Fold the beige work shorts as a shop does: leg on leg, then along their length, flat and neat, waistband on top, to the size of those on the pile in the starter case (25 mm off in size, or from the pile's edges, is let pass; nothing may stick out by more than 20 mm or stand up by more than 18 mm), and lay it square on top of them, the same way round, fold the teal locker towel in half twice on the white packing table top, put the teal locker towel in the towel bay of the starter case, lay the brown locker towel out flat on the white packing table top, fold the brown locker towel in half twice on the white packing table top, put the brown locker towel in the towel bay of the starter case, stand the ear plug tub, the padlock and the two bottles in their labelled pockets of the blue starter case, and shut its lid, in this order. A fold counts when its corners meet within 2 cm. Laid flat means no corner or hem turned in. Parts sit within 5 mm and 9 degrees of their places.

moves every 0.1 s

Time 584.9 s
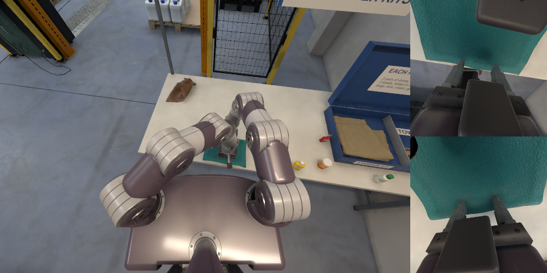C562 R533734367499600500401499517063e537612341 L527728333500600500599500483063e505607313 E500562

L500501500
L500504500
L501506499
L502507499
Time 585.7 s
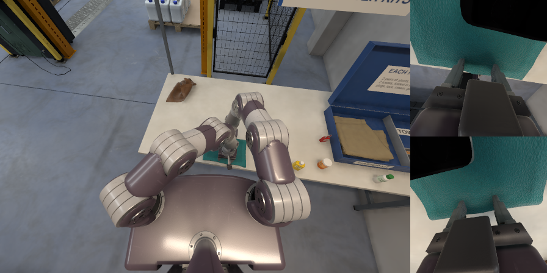C562 R533734367499600500401499517063e537612340 L528734333500600500599500483063e505613313 E500562

L500505499
hold
R500503500
hold
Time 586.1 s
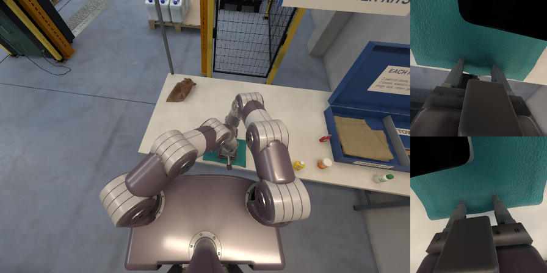C562 R533734367500600500401499517062e537612341 L528735334500600500599500483063e506615313 E500562

R500503499500500499495 L499501499500500500493
hold
hold
hold
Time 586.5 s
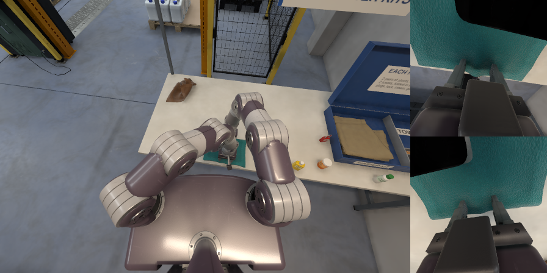C562 R533734367500600500401500517058e536612341 L528735334500600501599500483057e506614313 E500562

R500503499500500500494 L499501499500500500496
hold
hold
hold
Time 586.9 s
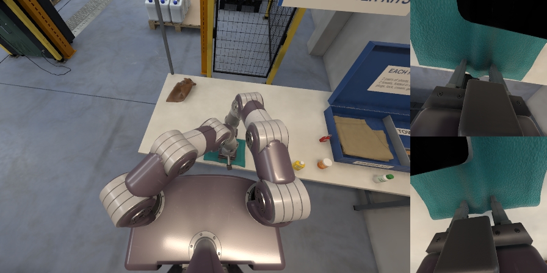C562 R533734367500600500401500517052e536612341 L528735334500600501599500483053e506614313 E500562

R499503499500500500495 L500501499500500500494
hold
hold
L499501499
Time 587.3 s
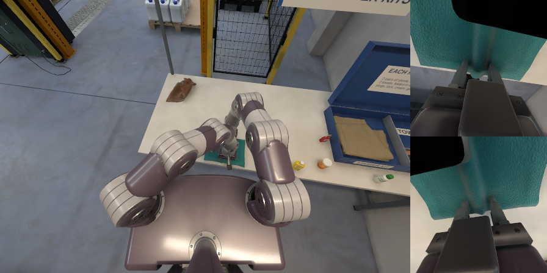C562 R533734367500600500401500517048e536612341 L528735334500600501599500483047e506614313 E500562

R500503499500500500494 L499501499499500500495
hold
L499502499500500500500
hold
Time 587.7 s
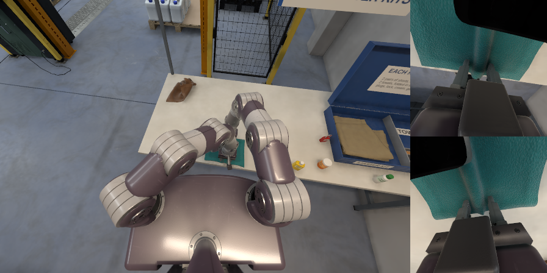C562 R533734367500600500401500517042e536612341 L528735334500600500599500483042e506615313 E500562

R500503499500500500495 L499501499500500500495
hold
hold
hold
R500503498500500499494 L499501499500500500494
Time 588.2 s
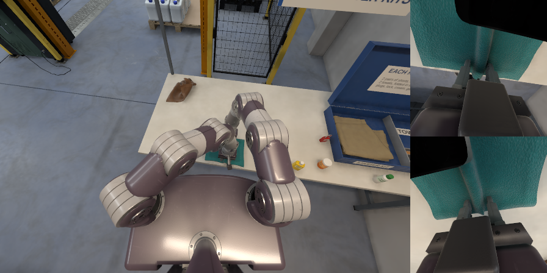C562 R533734367500600500401500517037e537612341 L528735334500600500599500483037e506615313 E500562

hold
hold
hold
R500503498500500500495 L499501498500500500495
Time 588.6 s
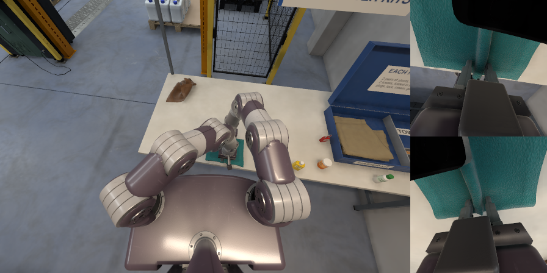C562 R533734367500600501401500517032e536612341 L528735334500600500599500483032e506614313 E500562

hold
hold
R499503498499500500500
R499503498499500500493 L499502499500500500494
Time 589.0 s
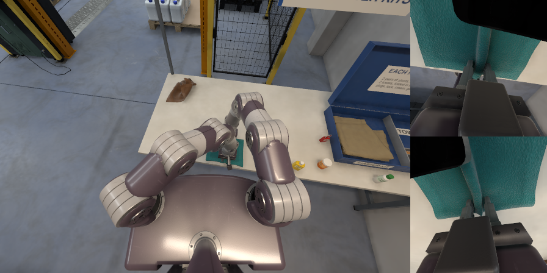C562 R533734367500600501401500517028e536612340 L528735333500600501599500483027e506614313 E500562

hold
R500503498 L499501499
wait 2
R500499500500500500500 L500499500
hold
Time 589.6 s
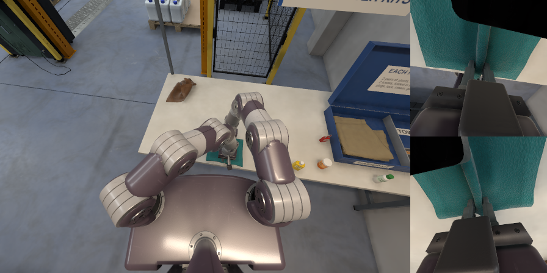C562 R533734367500600500401500517021e536612340 L528735334500600501599500483021e506614313 E500562

R499501499500500500503
L499500499
hold
L499501499500500500497
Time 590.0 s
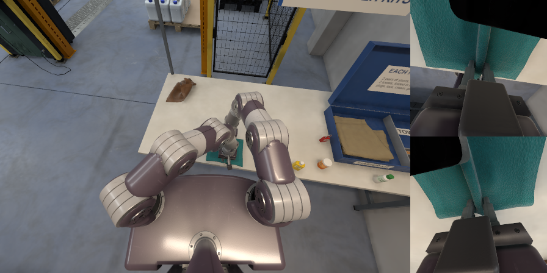C562 R533734367500600500401500517024e536612340 L528735333500600501599500483021e505614313 E500562

R500501499 L499501499500500500496
R500502499 L499501499
R500502498500500499492 L499502499500500500497
hold
